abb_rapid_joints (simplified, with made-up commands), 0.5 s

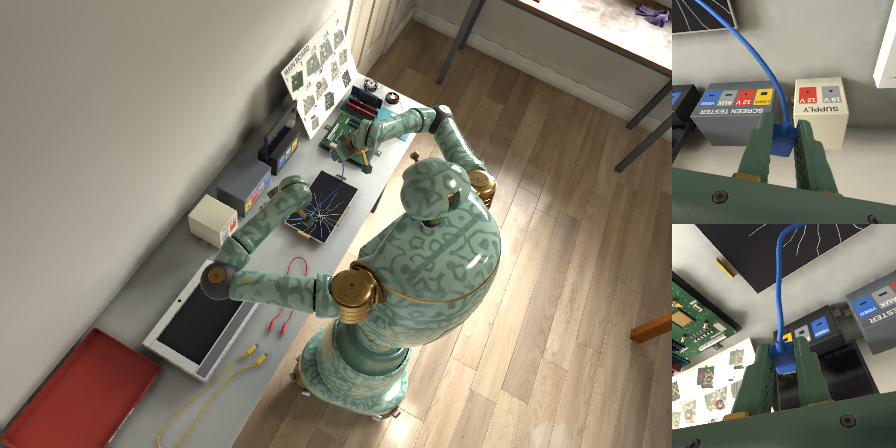R joints 82 38 -72 123 104 -124 122, 461 -134 249, 42 0 -91, 1 100 0, 19. L joints 85 45 -75 130 107 -120 122, 431 165 250, 39 0 -92, 0 100 0, 19. Torso joints 368. Base. Camera -126 690 1525, 27 -43 -86, -67 -72 15
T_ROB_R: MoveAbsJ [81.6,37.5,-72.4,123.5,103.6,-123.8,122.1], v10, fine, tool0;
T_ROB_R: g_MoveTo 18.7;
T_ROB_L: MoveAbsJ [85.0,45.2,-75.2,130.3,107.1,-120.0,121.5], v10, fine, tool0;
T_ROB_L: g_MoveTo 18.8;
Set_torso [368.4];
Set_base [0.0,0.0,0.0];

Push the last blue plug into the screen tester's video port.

T_ROB_R: MoveAbsJ [70.5,35.6,-67.2,111.3,87.9,-112.3,97.0], v150, fine, tool0;
T_ROB_R: g_MoveTo 0.0;
T_ROB_L: g_MoveTo 9.8;
Set_base [0.0,0.1,0.0];
